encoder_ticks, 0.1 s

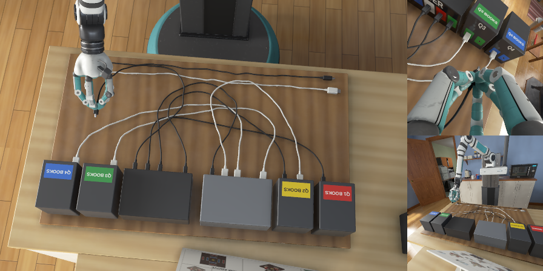R joints 41 53 110 -57 -36 132, 592 -299 157, 73 2 -68, -23 -94 -27, 6, tips 0 -10 144, 9 -3 143, 5 7 143, -4 13 145, -11 -8 145. Torso joints 852. Base. Camera 1075 31 1412, -31 -2 -95, -7 100 0
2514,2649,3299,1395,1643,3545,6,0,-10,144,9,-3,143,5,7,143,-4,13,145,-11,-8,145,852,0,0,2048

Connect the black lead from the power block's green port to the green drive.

2475,2726,3204,1423,1662,3558,0,0,-2,138,-4,2,133,-3,-4,134,4,-5,133,5,2,133,852,0,0,2048
